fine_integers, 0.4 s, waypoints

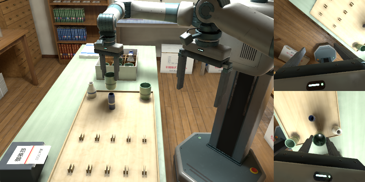R 543 -411 127, 0 0 -100, 38 -93 0, 57. L 550 67 257, 0 0 -100, 0 -100 0, 128. Base. Camera 1094 366 632, -58 -62 -53, -73 68 0
54341,-41103,12735,30827,6048,13,5696,54976,6666,25694,-31394,-4,33,12800,0,0,0

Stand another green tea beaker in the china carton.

54133,-41322,15859,30858,5915,4,4741,54958,6652,25700,-31406,-3,39,12800,9,6,-3
